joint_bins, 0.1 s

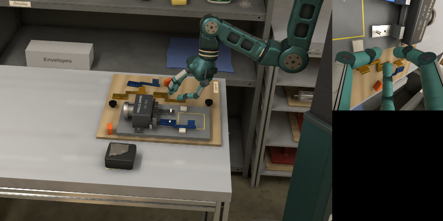R joints -44 -3 116 18 -113 19, 306 281 987, 38 50 -78, 78 29 56, 24, tips 0 -20 152, 17 10 152, -18 10 152. Torso joints 845. Base. Camera -846 1230 1925, 65 -51 -56, -60 -80 3

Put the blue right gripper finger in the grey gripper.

125 133 122 99 127 95 41 128 128 128 128 128 128 128 128 128 128 128 128 128
